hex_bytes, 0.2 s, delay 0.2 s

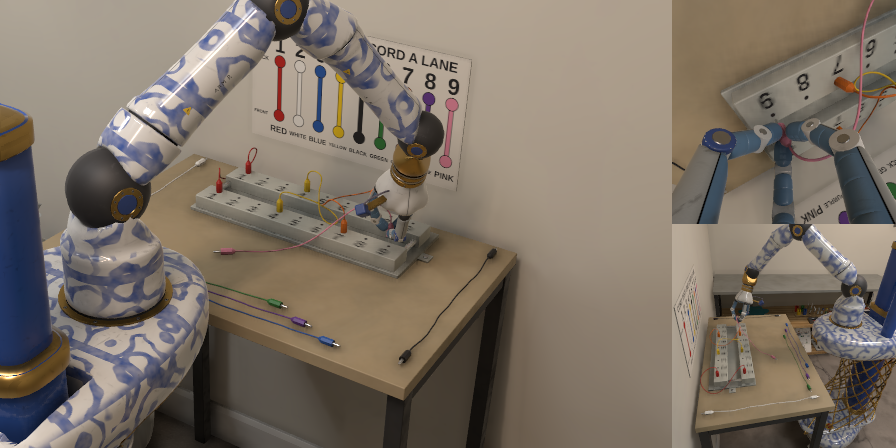R 137 866 1533, -10 90 42, -16 -43 89, 7, tips 0 -11 144, 10 5 144, -11 5 144. Base. Camera 940, 2 49 87, 100 -5 0

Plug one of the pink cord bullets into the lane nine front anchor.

8007E88308037F17F9FA8800800800800800800800800800800800800
